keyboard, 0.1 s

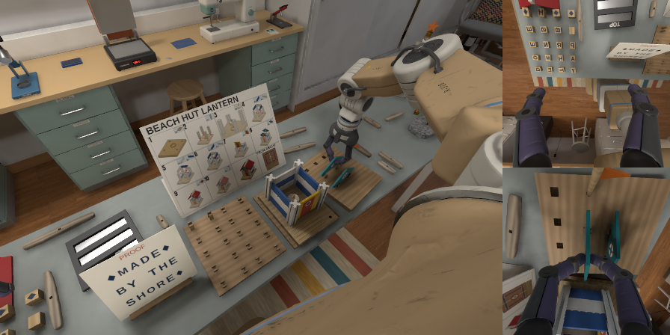R 282 595 565, 0 100 0, 66 0 -75, 0, tips 0 -7 146, 0 10 146. L -378 333 43, 0 100 0, 79 0 62, 126, tips 0 75 146, 0 -74 147. Base. Head -38 48. Camera 678, 0 75 66, 100 0 0

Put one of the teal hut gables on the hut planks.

R> a8 r21 s4 thumb 0 1 -1
